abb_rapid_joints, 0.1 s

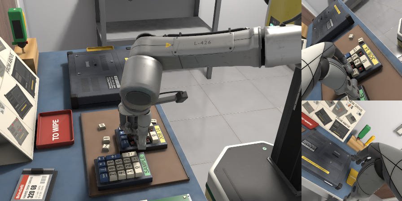R joints 92 71 -59 113 -101 87 -117, 562 -179 257, 0 0 -100, 100 0 0, 104, tips 9 -10 133, 25 112 135, 7 113 135, -11 113 131. L joints 85 62 -88 74 131 -66 -70, 697 328 39, 0 12 -99, -3 99 12, 6, tips 17 -34 122, 19 -65 121, 7 -47 80, -11 -43 71. Torso joints 610. Camera 826 956 569, -21 -82 -54, -97 23 2
T_ROB_R: MoveAbsJ [92.0,70.6,-59.3,112.5,-100.9,87.1,-117.1], vmax, fine, tool0;
T_ROB_R: g_MoveTo 103.7;
T_ROB_R: Set_thumb [8.8,-9.9,133.1];
T_ROB_R: Set_index [24.9,112.2,134.9];
T_ROB_R: Set_middle [6.5,112.7,135.3];
T_ROB_R: Set_ring [-11.4,113.1,131.3];
T_ROB_L: MoveAbsJ [84.5,62.4,-88.3,74.3,130.7,-65.7,-69.9], vmax, fine, tool0;
T_ROB_L: g_MoveTo 6.4;
T_ROB_L: Set_thumb [16.9,-33.6,122.4];
T_ROB_L: Set_index [18.8,-65.2,121.3];
T_ROB_L: Set_middle [7.1,-47.2,79.8];
T_ROB_L: Set_ring [-10.7,-43.2,71.4];
Set_torso [610.0];

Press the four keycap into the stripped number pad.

T_ROB_R: MoveAbsJ [92.1,70.6,-59.3,112.5,-100.8,87.2,-117.0], vmax, fine, tool0;
T_ROB_L: MoveAbsJ [82.7,64.1,-85.6,74.1,133.9,-65.5,-71.3], vmax, fine, tool0;
T_ROB_L: g_MoveTo 8.7;
T_ROB_L: Set_thumb [17.2,-33.4,122.4];
T_ROB_L: Set_index [17.8,-70.1,125.1];
T_ROB_L: Set_middle [7.0,-46.8,79.5];
T_ROB_L: Set_ring [-10.7,-43.2,71.5];
